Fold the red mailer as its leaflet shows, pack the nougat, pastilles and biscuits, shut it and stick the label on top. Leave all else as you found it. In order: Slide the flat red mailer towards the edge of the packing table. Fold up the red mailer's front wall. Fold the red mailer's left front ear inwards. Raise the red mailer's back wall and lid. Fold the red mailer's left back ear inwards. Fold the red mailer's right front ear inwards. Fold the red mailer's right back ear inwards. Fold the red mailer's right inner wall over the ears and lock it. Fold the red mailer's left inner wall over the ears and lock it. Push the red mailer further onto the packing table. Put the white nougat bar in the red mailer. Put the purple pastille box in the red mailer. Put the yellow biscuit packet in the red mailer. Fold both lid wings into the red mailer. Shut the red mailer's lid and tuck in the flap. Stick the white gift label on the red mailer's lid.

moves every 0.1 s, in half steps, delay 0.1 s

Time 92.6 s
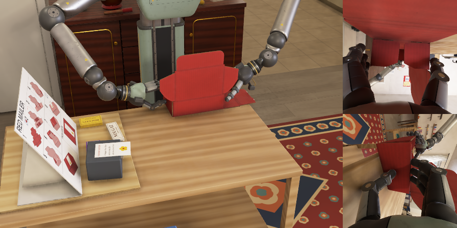C531 R492723658593528525527404508031t500482643i523532648m500531648r477531648e383648684 L548723670416549477526500403126t500582641i523418642m500418642r477418642e634641745

L472504493t500513490i500487492m500487492r500487492e491498479
Lt500510492i500490494m500490494r500490494
Li500494496m500494496r500494496
hold
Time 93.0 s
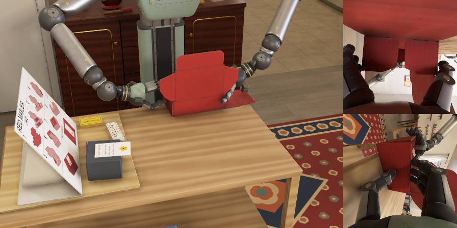C531 R492723658593528525527404508031t500482643i523532648m500531648r477531648e383648684 L542724668415548478525500403126t500596631i523403633m500404633r477404633e632642741

Lt500497502i500501500m500501500r500501500
Lt500494505i500505503m500505503r500505503
Li500505503m500505503r500505503
Lt500495504i500505503m500505503r500505503
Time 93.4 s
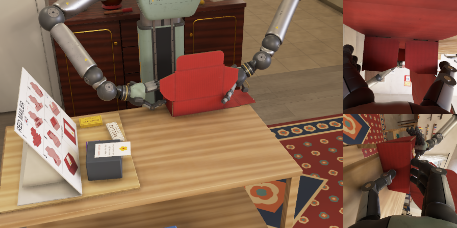C531 R492723658593528525527404508031t500482643i523532648m500531648r477531648e383648684 L542724669415548478525500403126t500595631i523404633m500405633r477405633e632642741

Lt500495504i500505503m500505503r500505503
Lt500495504i500504503m500504503r500504503
Lt500495504i500504503m500504503r500504503
Lt500500499i500506504m500506504r500506504
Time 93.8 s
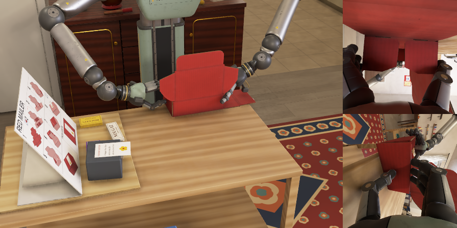C531 R492723658593528525527404508031t500482643i523532648m500531648r477531648e383648684 L542724668415548478525500403126t500591635i523410636m500410636r477410636e633642741

Lt500501499i500507504m500506504r500506504
Li500506504m500506504r500506504
Li500504503m500505503r500505503
Li500504503m500500499r500505503
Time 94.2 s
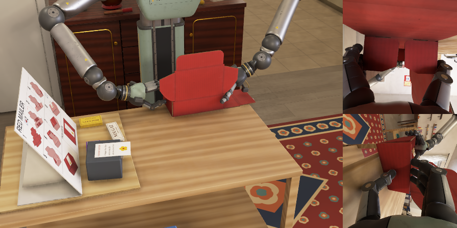C531 R492723658593528525527404508031t500482643i523532648m500531648r477531648e383648684 L542724669415548478525500403126t500591635i523417641m500416640r477416641e633642741

Li500505503m500499499r500505503
Li500505503r500499499
Li500505503m500498499r500499499
Li500502501
